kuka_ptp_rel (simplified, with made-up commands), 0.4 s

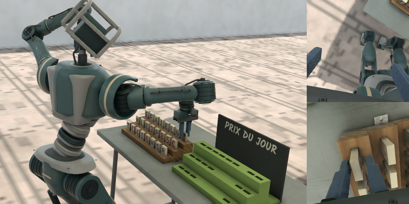R joints 107 56 -119 112 -86 73 -20, 423 -261 112, 0 0 -100, -95 30 0, 25. L joints 156 63 -107 116 136 -115 59, 268 277 434, 1 0 -100, 0 -100 0, 110. Torso joints 385. Base. Camera -1053 -1325 846, 72 62 -31, 66 -75 4

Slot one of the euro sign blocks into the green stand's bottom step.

R: PTP_REL {A1 -0.07, A2 -0.06, A3 0.00, A4 -0.24, A5 0.02, A6 -0.02, A7 -0.18}
R: GRIP(0.0)
